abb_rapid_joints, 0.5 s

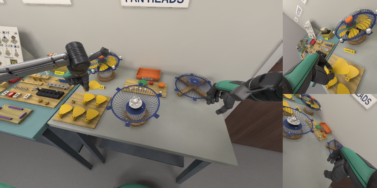R joints 68 72 -64 131 64 -65 36, 427 -174 172, 0 0 -100, 90 43 0, 30, tips 15 24 125, 21 69 126, 4 70 126, -12 70 122, -27 72 109. L joints 77 74 -77 121 48 -102 104, 441 365 148, -3 3 -100, -48 -88 -1, 2, tips 15 -35 124, 16 -59 125, 6 -45 62, -10 -42 56, -22 -42 51. Torso joints 304. Base. Head 13 42. Camera 110 19 511, 68 17 -72, 22 -97 -2
T_ROB_R: MoveAbsJ [68.0,72.1,-64.4,131.5,64.3,-64.9,35.7], vmax, fine, tool0;
T_ROB_R: g_MoveTo 30.2;
T_ROB_R: Set_thumb [14.7,24.1,124.8];
T_ROB_R: Set_index [21.1,69.0,125.6];
T_ROB_R: Set_middle [3.8,69.5,125.7];
T_ROB_R: Set_ring [-12.3,69.6,121.7];
T_ROB_R: Set_little [-27.2,71.7,109.3];
T_ROB_L: MoveAbsJ [76.5,73.6,-77.1,120.7,48.3,-101.9,103.7], vmax, fine, tool0;
T_ROB_L: g_MoveTo 1.7;
T_ROB_L: Set_thumb [15.3,-35.4,124.1];
T_ROB_L: Set_index [16.2,-58.8,125.5];
T_ROB_L: Set_middle [6.5,-45.5,62.3];
T_ROB_L: Set_ring [-9.9,-41.8,56.4];
T_ROB_L: Set_little [-21.8,-41.9,50.7];
Set_torso [304.3];
Set_base [0.0,0.0,0.0];
Set_head [13.0,42.1];

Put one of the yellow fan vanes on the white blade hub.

T_ROB_R: MoveAbsJ [68.0,72.1,-64.4,131.5,64.2,-64.8,35.8], vmax, fine, tool0;
T_ROB_R: g_MoveTo 30.1;
T_ROB_R: Set_thumb [14.6,24.1,124.8];
T_ROB_R: Set_middle [3.8,70.2,124.9];
T_ROB_R: Set_ring [-12.3,69.9,121.2];
T_ROB_R: Set_little [-27.1,71.8,109.3];
T_ROB_L: MoveAbsJ [80.0,64.7,-75.7,130.5,49.4,-98.2,90.9], vmax, fine, tool0;
T_ROB_L: g_MoveTo 0.0;
T_ROB_L: Set_thumb [17.7,-52.4,118.1];
T_ROB_L: Set_index [18.8,-42.1,118.8];
T_ROB_L: Set_middle [6.5,-45.5,62.2];
T_ROB_L: Set_ring [-10.8,-42.7,55.5];
T_ROB_L: Set_little [-21.4,-41.7,50.9];
